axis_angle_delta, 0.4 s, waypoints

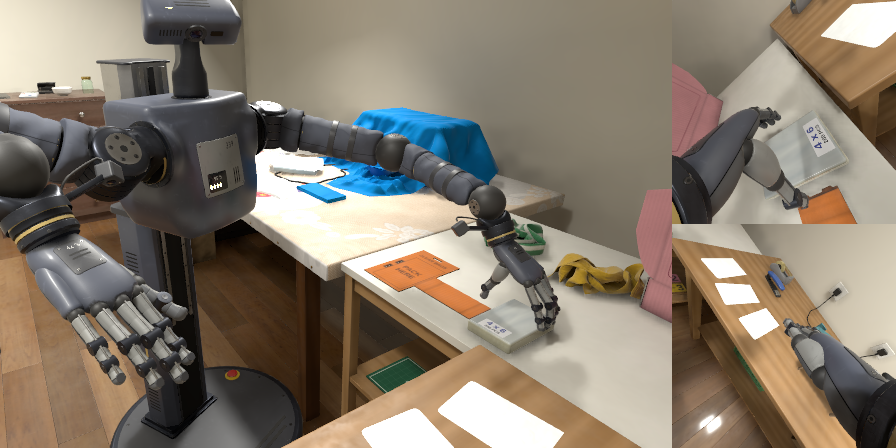R 383 -476 978, 0 0 -100, 100 0 0, 29, tips 55 103 75, 26 141 100, 4 153 102, -17 145 97, -40 123 85. L 724 145 797, 0 0 -100, -90 43 0, 96, tips 15 21 118, 21 -115 119, 4 -115 120, -13 -116 116, -28 -113 96. Base. Camera 795 -741 1310, -44 82 -38, 88 48 2

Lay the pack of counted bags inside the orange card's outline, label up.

right position: 0.0 0.0 0.0; gripper: 2.9; thumb: 0.0 0.0 0.0; index: 0.1 0.3 -0.4; middle: 0.0 0.0 0.0; ring: 0.0 0.0 0.0; little: 0.0 0.0 0.1
left position: -0.2 -0.1 -3.0; rotation: 0.07 -0.05 -1.00 0.9; thumb: 0.1 0.0 0.0; index: 0.0 0.1 0.0; middle: 0.0 0.0 0.0; ring: 0.0 0.0 0.0; little: 0.0 0.0 0.0
base: 0.0 0.0 0.0
